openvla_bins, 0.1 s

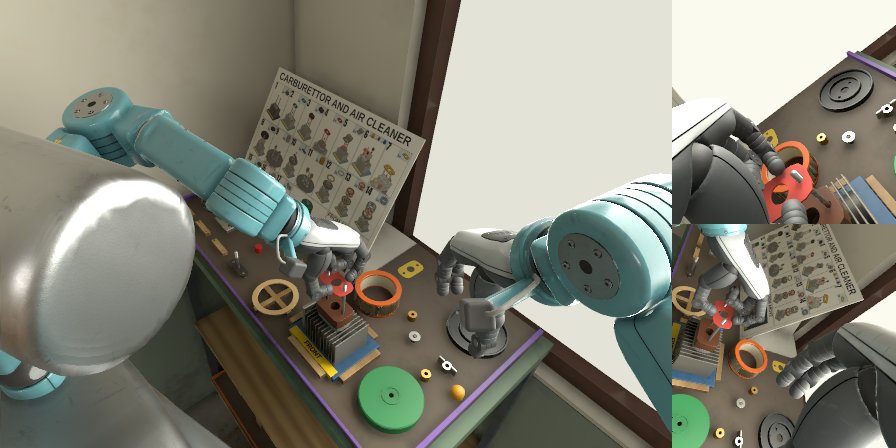R 133 95 448, -4 76 64, -16 -64 75, 64, tips 15 7 125, 21 86 126, 4 86 126. L 5 94 626, 7 82 57, -78 40 -48, 15, tips 17 -25 106, 17 -66 108, 6 -44 65. Base. Camera 620, 4 -77 -64

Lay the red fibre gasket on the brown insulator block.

128 128 128 128 128 128 170 128 128 128 128 128 128 128 128 128 128 134 132 128 128 128 30 128 128 128 128 128 128 128 128 128 128 128 128
